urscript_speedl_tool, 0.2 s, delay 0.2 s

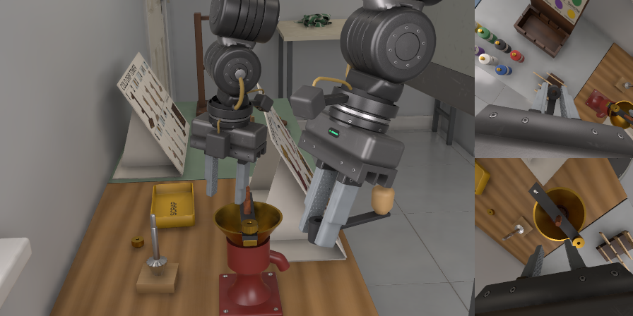R -29 389 814, -8 100 3, 89 8 -45, 41. L 80 302 532, -32 94 -15, -42 0 91, 23. Base. Camera 618, -1 38 93, 100 3 0

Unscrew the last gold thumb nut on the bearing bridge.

speedl(in_tool([0.009, 0.065, 0.004, -0.12, 0.05, 0.76]), a=5) # right
rq_move(160) # right
speedl(in_tool([0.000, 0.000, 0.000, 0.00, 0.00, 0.00]), a=5) # left
rq_move(255) # left
set_base([0.000, 0.000, 0.00])
